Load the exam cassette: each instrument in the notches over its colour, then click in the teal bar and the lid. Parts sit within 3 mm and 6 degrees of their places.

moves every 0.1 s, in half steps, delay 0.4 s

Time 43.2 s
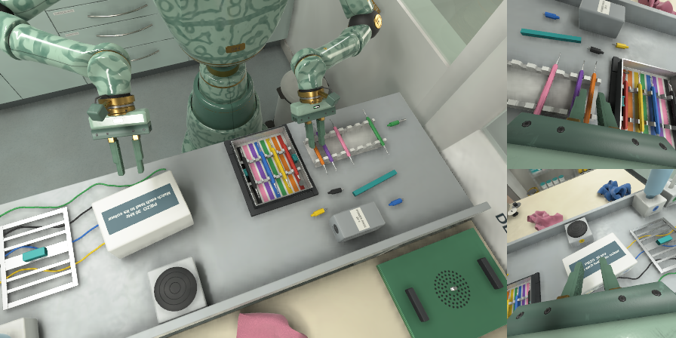C563 R447671331512567427401500484030e374634401 L561710373522574436406500467020e597679461

L500498500
hold
hold
L500500500500500500481
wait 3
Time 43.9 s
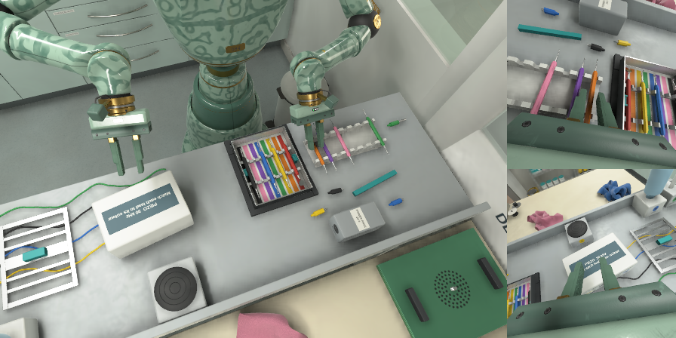C563 R447671331512567427401500484030e375634401 L561712373522574436406500467020e597680461

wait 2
L499486502
L497474500
L483460492
L464454485
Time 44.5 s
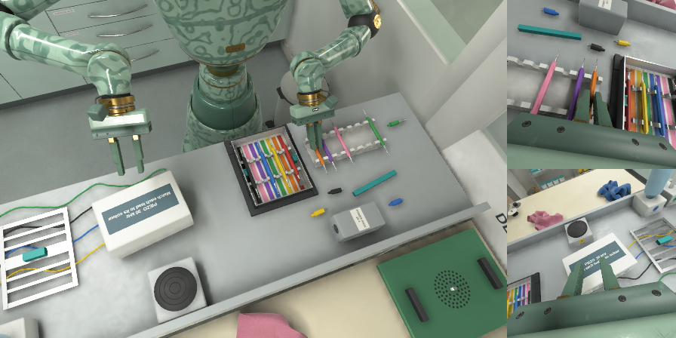C563 R447671331512567427401500484030e375634401 L561712373522574436406500467008e597680461

L441468476
L427492468501500498500
L427512468
L437518474
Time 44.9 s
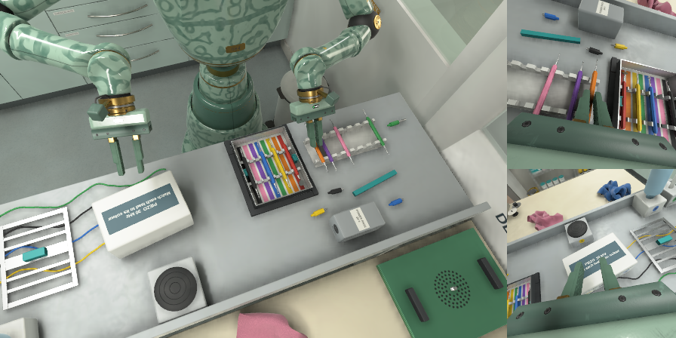C563 R447671331512567427401500484030e374634401 L560707372522574436406499467008e596679459

L458518483
L476514492
L490508497
hold
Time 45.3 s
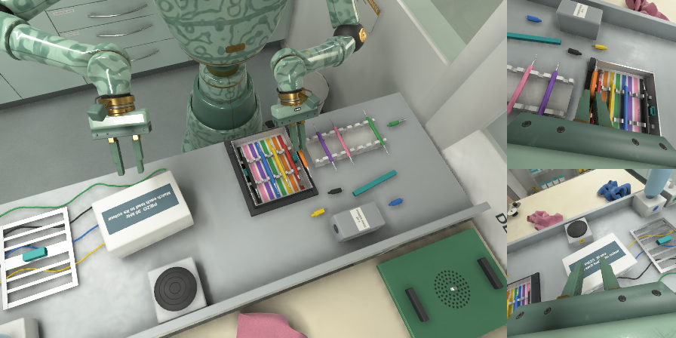C563 R447671331512567427401500484030e375634401 L547704367523574437406501467008e583682449

hold
hold
hold
hold
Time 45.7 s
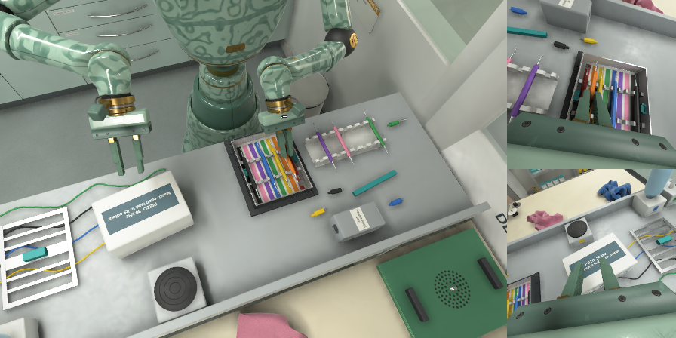C563 R447671331512567427401500484030e375634401 L539708363523574437406501467008e578683446

hold
L499510502
L499522502500498500500
L499524502
L499518502
L500510500
hold
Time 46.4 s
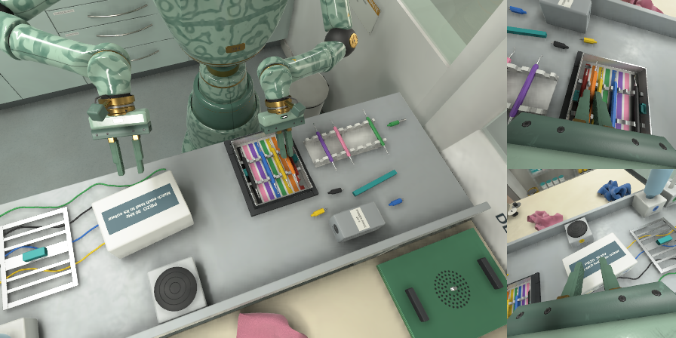C563 R447671331512567427401500484030e374634401 L539708363523574437406500467008e578683446

hold
L499498502500500500510
L499498502500500500504
hold
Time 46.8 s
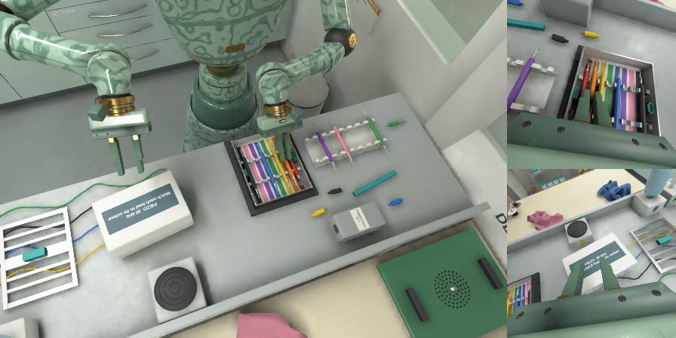C563 R447671331512567427401500484030e374634401 L539713363523574437406501466008e578683447

hold
hold
hold
hold
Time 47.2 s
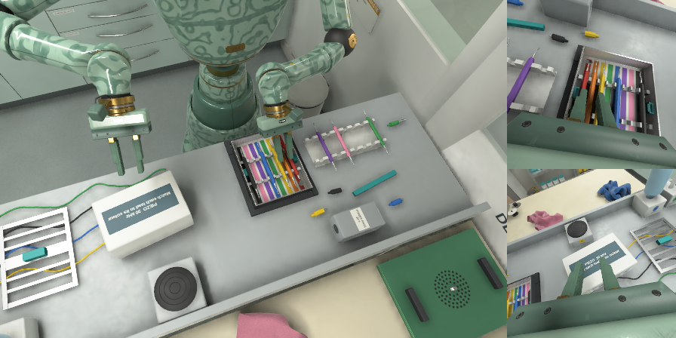C563 R447671331512567427401500484030e375634401 L539713363523574437406501466018e578683447

L502484501
L502468501
L508456503
L520456507500500500507
L549466519
L576480529
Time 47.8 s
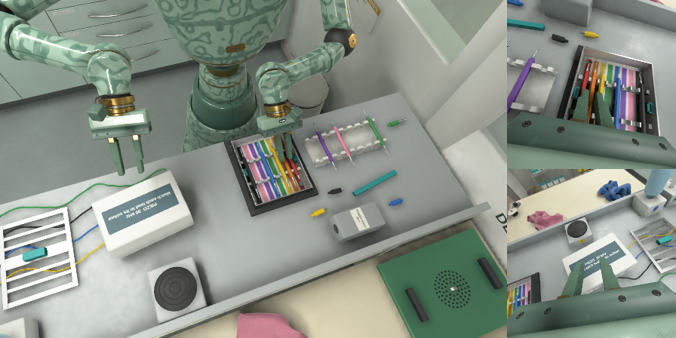C563 R447671331512567427401500484030e375634401 L539712363523574437406500466012e578683447

L591490535
L595496536
L597500537
L597500537
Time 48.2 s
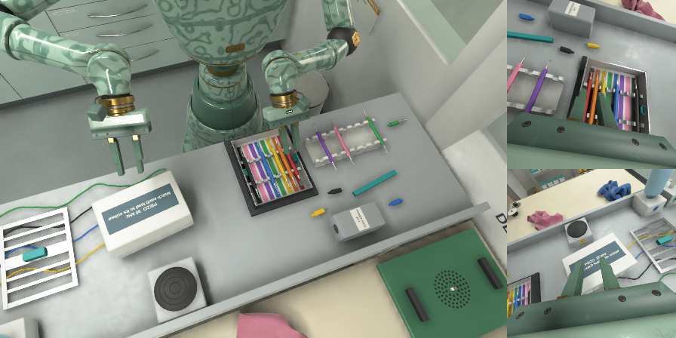C563 R447671331512567427401500484030e375634401 L544703365523574437406500466019e581682448

L599500538
L597504537
L597506537
L597508537
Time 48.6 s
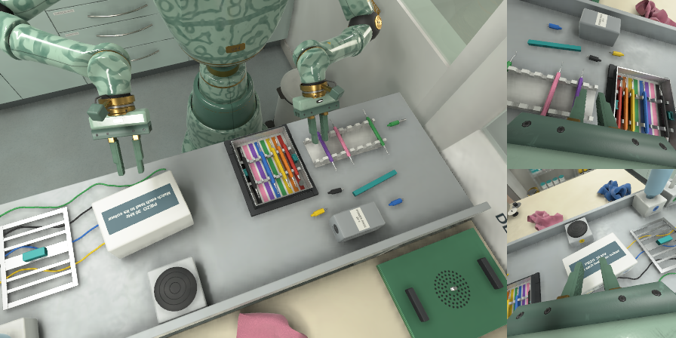C563 R447671331512567427401500484030e374634401 L564702373523574437406500466019e598678460

L595510536
L591512535
L571516528
L547524520
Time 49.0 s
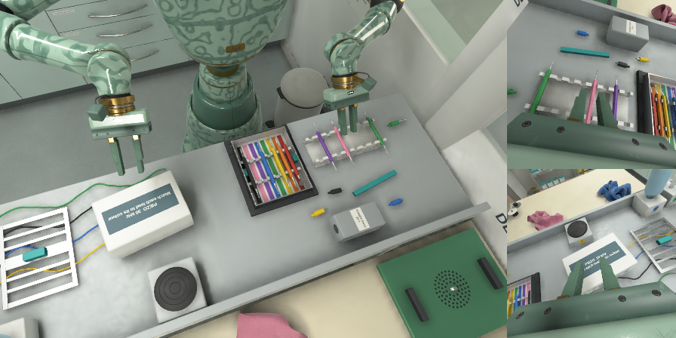C563 R447671331512567427401500484030e374634401 L583702380523574437406500466019e613667475

L523526509
L508526503500500500500
L500522500
L499518502
